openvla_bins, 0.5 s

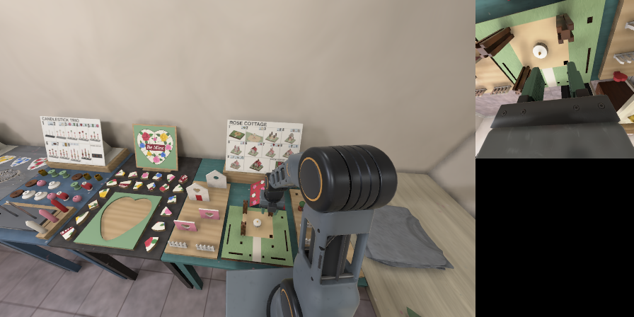R 138 225 699, -1 75 66, 99 8 -8, 42. Base. Camera 766, 0 -75 -66

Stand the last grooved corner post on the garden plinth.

221 105 160 128 128 128 113 128 128 128
